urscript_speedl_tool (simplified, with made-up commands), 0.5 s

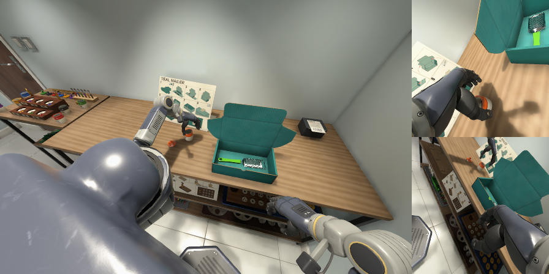R 229 500 123, 0 100 0, -36 0 93, 40, tips 15 20 124, 21 75 125, 4 74 125, -13 75 121, -27 77 110. L -84 533 593, 1 100 0, -83 0 -55, 76, tips 15 -1 124, 21 -92 126, 4 -92 126, -13 -93 122, -28 -94 107. Base. Head 43 45. Camera 640, 0 70 71, 100 0 0

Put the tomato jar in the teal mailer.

right: speedl(in_tool([0.000, 0.000, 0.000, 0.00, 0.00, 0.00]), a=5)
right: rq_move(149)
right: set_thumb([0.000, 0.000, 0.000])
right: set_index([0.000, 0.000, 0.000])
right: set_middle([0.000, 0.000, 0.000])
right: set_ring([0.000, 0.000, 0.000])
right: set_little([0.000, 0.000, 0.000])
left: speedl(in_tool([-0.092, -0.006, 0.008, 0.00, -0.01, 0.20]), a=5)
left: rq_move(54)
left: set_thumb([0.000, 0.000, 0.000])
left: set_index([0.000, 0.000, 0.000])
left: set_middle([0.000, 0.000, 0.000])
left: set_ring([0.000, 0.000, 0.000])
left: set_little([0.000, 0.000, 0.000])
set_base([0.000, 0.000, 0.000])
set_head([0.00, 0.00])
